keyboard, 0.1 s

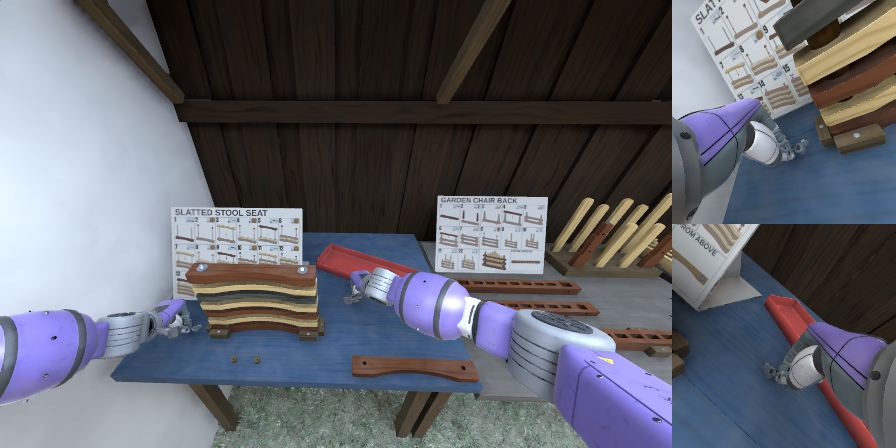R 63 589 473, -5 99 9, -20 -10 97, 0, tips 15 41 124, 16 55 125, 7 45 63, -10 43 55. L -422 588 373, 0 99 13, 22 13 -97, 0, tips 16 -39 125, 17 -52 126, 6 -45 63, -10 -43 56. Base. Head 2 33. Camera 1449, 0 55 84, 100 0 0

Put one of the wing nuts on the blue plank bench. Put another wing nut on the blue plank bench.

R> thumb -1 -4 1 index -1 4 1 L> thumb -1 5 1 index 0 -4 1
